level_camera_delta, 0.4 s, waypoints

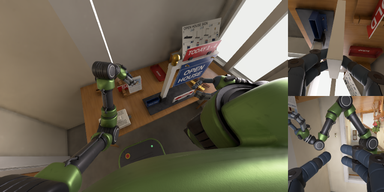R 232 344 242, -97 16 -16, 16 -1 -99, 16, tips 0 -17 145, 12 16 146, -12 16 146. L -71 480 419, 56 81 17, -36 5 93, 11, tips 0 13 145, 12 -15 146, -12 -15 147. Base. Camera 1420, 0 85 53, 100 0 0

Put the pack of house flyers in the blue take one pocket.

R500500500500500500499t500500500i500499500m500500500 L634537448499498501489t500483492i500515494m500515494 B500500500
